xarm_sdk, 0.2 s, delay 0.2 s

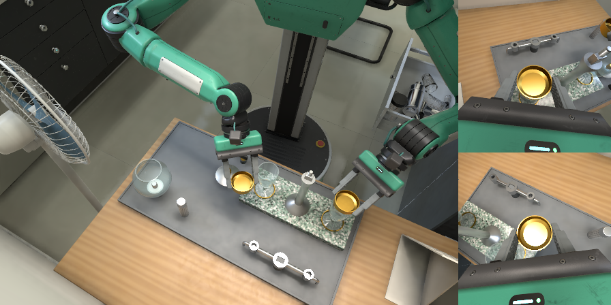R 654 5 174, 53 33 -78, 53 -85 0, 58. L 613 265 175, 63 -43 -64, -56 -83 0, 58. Base. Camera 1035 119 925, -50 -20 -84, -36 93 0
right.set_servo_cartesian([654.2, 4.7, 173.7, 179.9, -38.5, 32.3])
right.set_gripper_position(447)
left.set_servo_cartesian([613.4, 264.6, 175.1, -179.6, -50.0, -34.7])
left.set_gripper_position(450)
base.move(0.0, 0.0, 0.0)

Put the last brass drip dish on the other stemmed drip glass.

right.set_servo_cartesian([609.3, 36.5, 197.2, 179.8, -38.4, 49.0])
right.set_gripper_position(398)
left.set_servo_cartesian([613.1, 264.7, 175.4, -179.6, -50.0, -34.7])
left.set_gripper_position(402)
